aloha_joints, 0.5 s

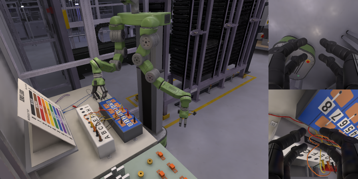R joints -29 -12 64 68 52 -124 -48, 485 63 970, 21 30 -93, -56 82 13, 25, tips 18 -20 147, 18 20 147, -18 20 147, -18 -21 147. L joints 105 -32 60 43 156 84 -101, 2 485 673, 0 1 -100, 89 47 1, 24, tips 18 20 146, 18 -20 147, -18 -20 147, -18 20 147. Torso joints 741. Base. Camera 935 1004 1586, -56 -67 -49, -75 66 -6
[1.830, -0.557, 1.048, 0.755, 2.720, 1.469, -1.771, 0.19, 0.018, 0.020, 0.146, 0.018, -0.020, 0.147, -0.018, -0.020, 0.147, -0.018, 0.020, 0.147, -0.500, -0.213, 1.114, 1.179, 0.911, -2.164, -0.837, 0.20, 0.018, -0.020, 0.147, 0.018, 0.020, 0.147, -0.018, 0.020, 0.147, -0.018, -0.021, 0.147, 0.741, 0.000, 0.000, 0.000]

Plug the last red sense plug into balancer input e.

[1.833, -0.566, 1.053, 0.761, 2.720, 1.470, -1.775, 0.19, 0.018, 0.020, 0.146, 0.018, -0.020, 0.147, -0.018, -0.020, 0.147, -0.018, 0.019, 0.147, -0.496, -0.222, 1.117, 1.189, 0.911, -2.165, -0.841, 0.20, 0.018, -0.021, 0.147, 0.018, 0.020, 0.147, -0.018, 0.021, 0.147, -0.018, -0.021, 0.147, 0.741, -0.005, -0.016, 0.002]
